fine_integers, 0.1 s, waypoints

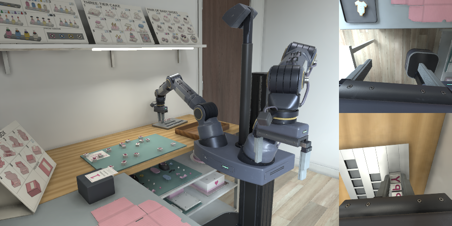R 5 -784 837, 0 0 -100, 26 -97 0, 25. L 421 463 1052, 0 0 -100, 0 -100 0, 110. Base. Camera 966 772 1339, -54 -81 -23, -82 56 -4
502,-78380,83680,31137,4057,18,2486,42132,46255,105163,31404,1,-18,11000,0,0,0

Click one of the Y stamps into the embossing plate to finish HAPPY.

535,-78340,83205,31172,4057,31,0,42147,46281,105132,31399,1,-6,11000,44,13,-7
